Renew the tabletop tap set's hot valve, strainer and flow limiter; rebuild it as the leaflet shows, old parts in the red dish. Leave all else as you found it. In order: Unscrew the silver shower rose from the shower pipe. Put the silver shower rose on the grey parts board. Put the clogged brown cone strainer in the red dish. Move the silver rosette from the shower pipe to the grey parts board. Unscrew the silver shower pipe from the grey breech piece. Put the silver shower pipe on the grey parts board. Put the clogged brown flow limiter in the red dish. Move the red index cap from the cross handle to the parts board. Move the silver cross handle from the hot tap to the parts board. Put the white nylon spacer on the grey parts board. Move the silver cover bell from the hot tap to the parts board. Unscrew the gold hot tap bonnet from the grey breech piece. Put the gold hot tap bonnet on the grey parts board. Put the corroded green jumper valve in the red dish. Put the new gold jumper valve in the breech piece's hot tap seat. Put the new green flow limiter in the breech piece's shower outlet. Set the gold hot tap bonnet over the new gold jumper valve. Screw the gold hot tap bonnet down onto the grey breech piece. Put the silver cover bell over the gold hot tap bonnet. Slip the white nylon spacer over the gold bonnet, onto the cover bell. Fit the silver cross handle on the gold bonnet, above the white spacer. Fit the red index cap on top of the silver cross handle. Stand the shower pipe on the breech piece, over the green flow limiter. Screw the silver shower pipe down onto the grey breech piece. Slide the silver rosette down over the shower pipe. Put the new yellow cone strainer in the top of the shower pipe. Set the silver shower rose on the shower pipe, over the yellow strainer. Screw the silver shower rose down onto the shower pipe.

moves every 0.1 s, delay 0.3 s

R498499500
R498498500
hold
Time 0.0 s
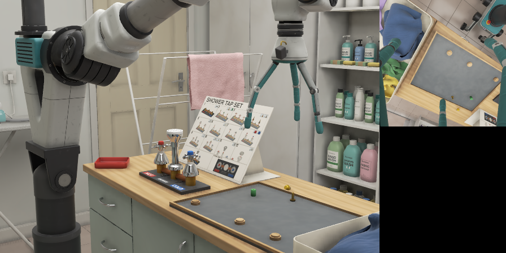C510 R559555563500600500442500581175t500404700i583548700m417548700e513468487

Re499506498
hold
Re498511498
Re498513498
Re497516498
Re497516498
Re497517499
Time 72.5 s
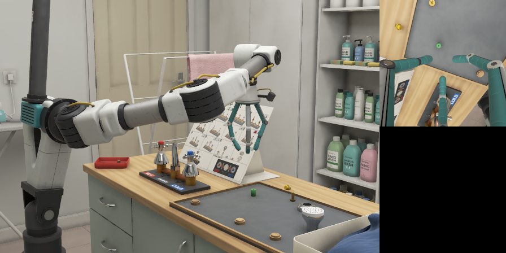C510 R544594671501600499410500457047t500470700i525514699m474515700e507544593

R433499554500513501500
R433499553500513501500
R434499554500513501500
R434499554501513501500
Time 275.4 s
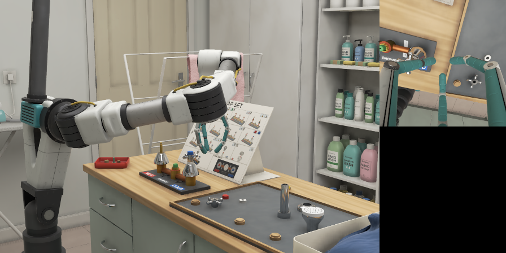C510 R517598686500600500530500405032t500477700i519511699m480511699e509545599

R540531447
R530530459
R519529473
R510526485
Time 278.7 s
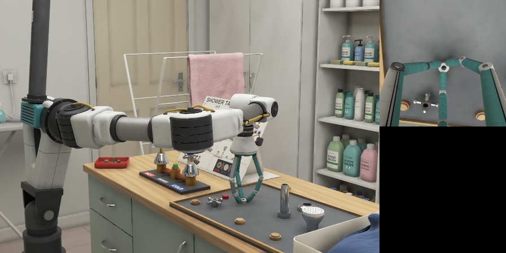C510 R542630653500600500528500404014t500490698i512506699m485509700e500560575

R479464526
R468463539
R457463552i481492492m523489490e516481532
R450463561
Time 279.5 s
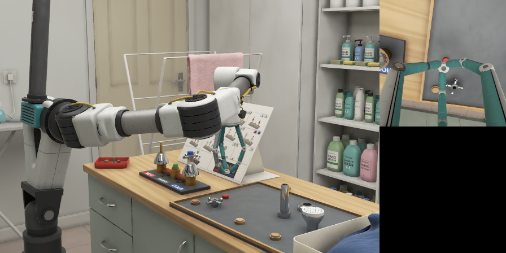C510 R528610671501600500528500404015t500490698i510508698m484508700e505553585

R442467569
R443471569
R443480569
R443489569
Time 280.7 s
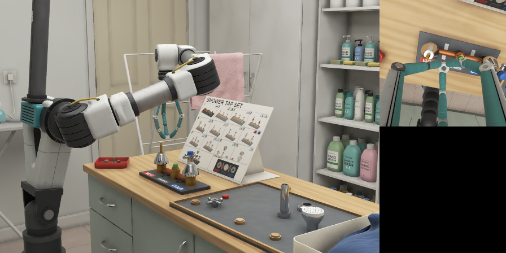C510 R479596735500600499528499404014t500490698i511508698m484509700e508534650

hold
R498500501501500500500
Rt499510497i481493493m526489490
hold
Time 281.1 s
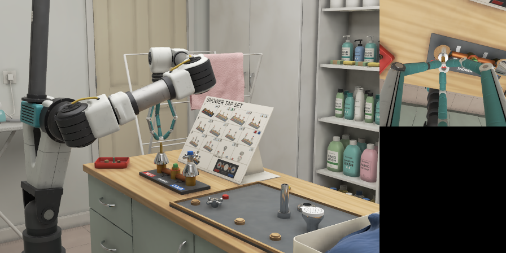C510 R474598741500600499528499404014t500490698i511508698m484509700e505534658

hold
R499500501
R500501501
R500504501
R500506501
R499509501
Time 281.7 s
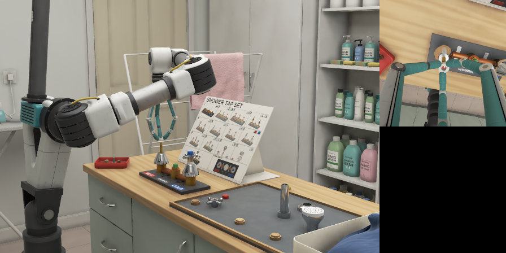C510 R474599741500600500528500404015t500490698i511508698m484509700e505534658

R499511501t499510497m526490489
R498515500t499509497
R498518500t499509497
R498521500t499509497
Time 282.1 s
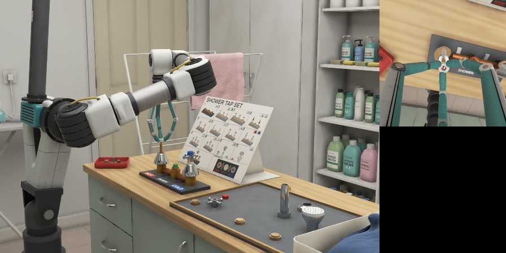C510 R475600741500600500528500404015t500490698i511508698m484509700e506535658

R499522500t499509497
R499519500t499509497
R499514500t499509497
hold
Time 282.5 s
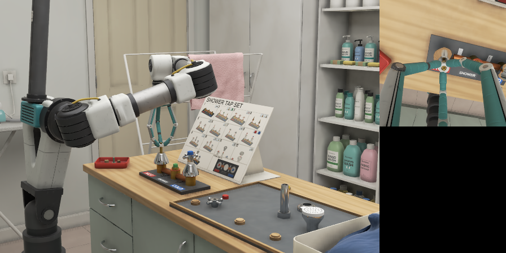C510 R474606741500600500528500404015t500490699i511508699m485509699e506538659

hold
hold
hold
Rt499505499i490497497m513494496
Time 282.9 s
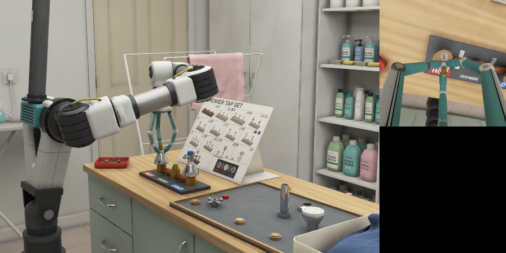C510 R474611741500600500528500404015t500490699i511508699m485509699e507540659

Rt500501500i500500501m500500501
Rt500499500i501500500m499501500
Rt500498500i501501500m499501500
Ri501501499m499501499
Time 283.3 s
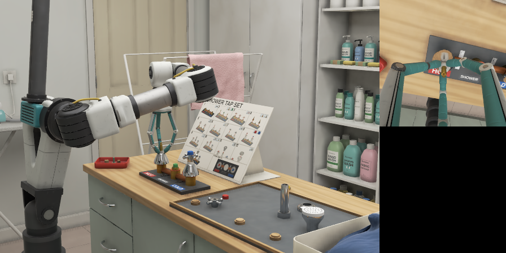C510 R474611741500600500528500404016t500490699i512508699m484509699e507541659

Rt500497500i502502500m499501500
Rt500491500i506503500m495503500
Rt500491500m496502500
Rm498500500
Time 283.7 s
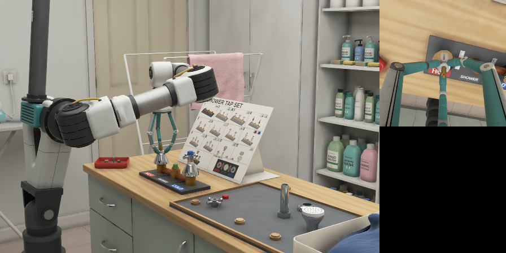C510 R475611741500600500528500404020t500488699i513509699m482511700e507541659

R498497500t500498500m502499500
R498490500m502499500
R499482500t500499500i501500500
R499474501
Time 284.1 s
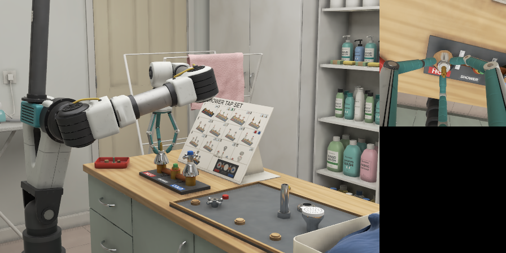C510 R475611741500600500528500404033t500478699i519512699m479512700e507541659

R498468501
R498465500
R499465498t500495500i504502500m495502500
R502468492500501500500t500489500i509505500m491505500
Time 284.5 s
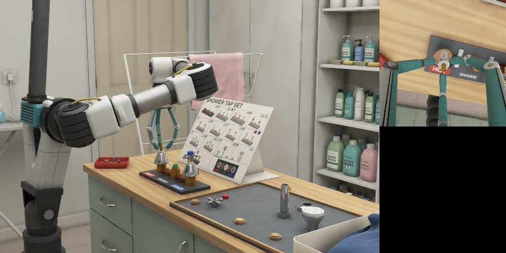C510 R475606741500600500528500404033t500477699i520512699m480512700e507539659

R506474482500502500500i509505500m491505500
R514483467500505500500t500494500e508494466
R521490451500507500500e513499448
R527496437500509500500e515504434
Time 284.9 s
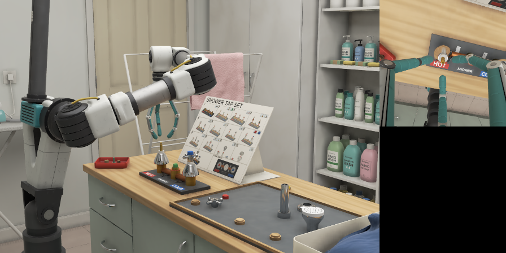C510 R475596740500600500527500404048t500469699i526515699m474515700e506534658

R531498428499510500500e514508425
R534499423499510500500e510511419
R534499421499510500500e505514417
R534500421499511500500e500517415
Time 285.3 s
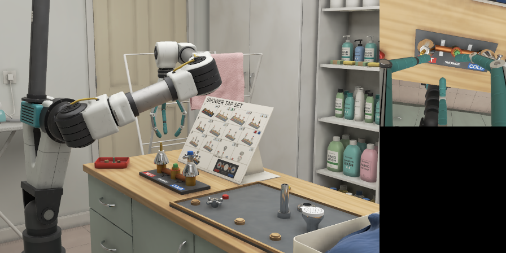C510 R482593725500600501520501402056t500466699i530517699m470517700e509533644

R534501421499511500500e495521416
R534505421499511500500e489523417
R533513421499511500500e484528418
R534524421499511500500e478532418
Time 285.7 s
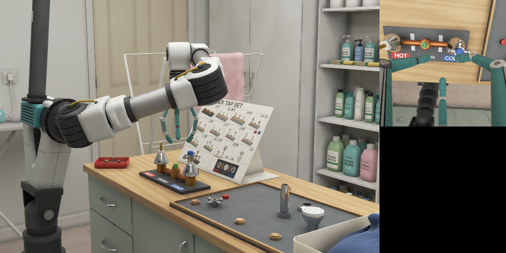C510 R493593701500600501509501400056t500466699i530517699m470517700e511536618

R534533421499511500500
R534539421499510500500
R532542423499510500500
R530542429499510500500
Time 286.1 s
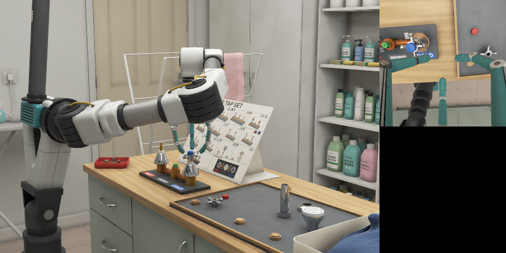C510 R504598676500600501497501400056t500466699i530517699m470517700e507544592

R525539439499508500500
R519531454499506499500
R512522469499504499500
R506512484
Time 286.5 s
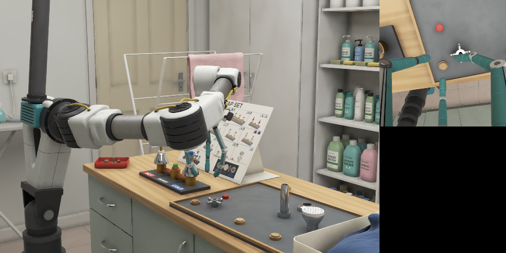C510 R514611652499600501486501401056t500466699i530517699m470517700e496556570

hold
hold
hold
hold
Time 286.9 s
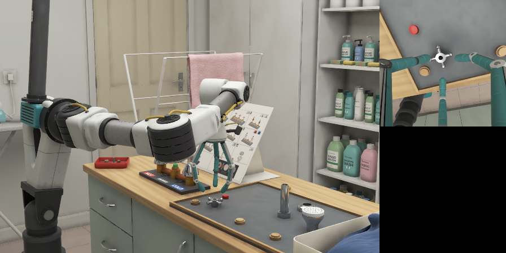C510 R519618642500600500481500402056t500466699i530517699m470517700e489562560

R499506500
R499513500500501500500
R499522500
R499526500t500502500i498499500m503499500
R499522501t500504500i496498500m505497500
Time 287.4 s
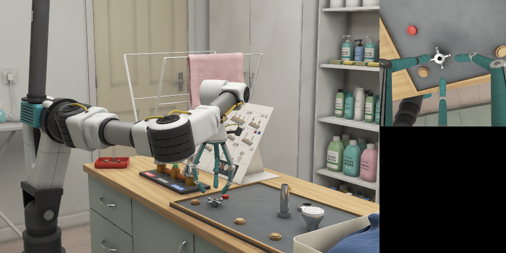C510 R519619642500600500481500402056t500466699i530517699m470517700e488562560

R499515500t500504500
R498507500t500504500i496498500m504497500
R498503500t500504500i496497500m501500500
Rt500504500
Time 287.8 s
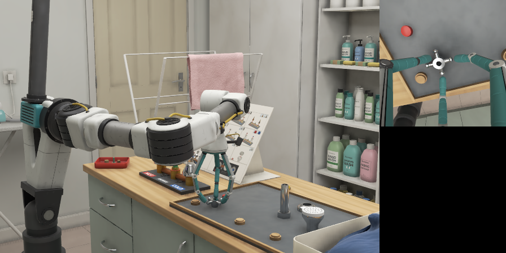C510 R519627642500600500480500402049t500469699i527516699m474515700e488563559

Rt500500501i499499500m502499500
Rt500505499i493496498m508495498
Rt500510497i486492496m515491496
Rt500514495i482489494m518489494
Rt500513496
